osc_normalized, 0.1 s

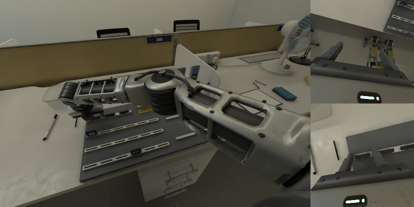R 569 117 39, 43 0 -90, 0 -100 0, 56. L 280 320 303, 0 0 -100, 0 -100 0, 110. Base. Head -18 42. Camera 120 -26 460, 71 -23 -67, -31 -95 0

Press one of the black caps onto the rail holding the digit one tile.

[0.000, 0.000, 0.000, 0.000, 0.000, 0.000, -0.02, 0.000, 0.000, 0.000, 0.000, 0.000, 0.000, -1.00, 0.000, 0.000, 0.000, 0.000, 0.000]
